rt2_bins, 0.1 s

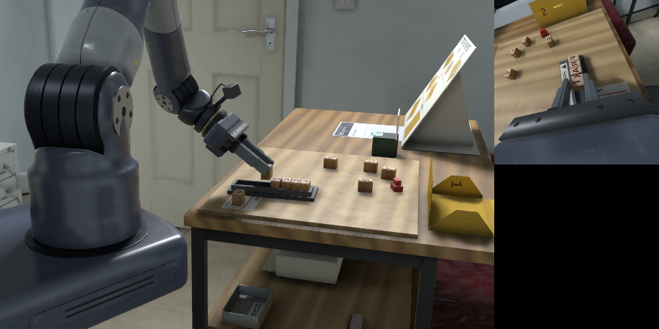R 491 70 67, 41 -68 -60, -86 -51 0, 27. Base. Camera -337 -685 405, 69 67 -29, 70 -71 2

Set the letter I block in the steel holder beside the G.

0 128 128 124 128 128 128 255 128 128 128
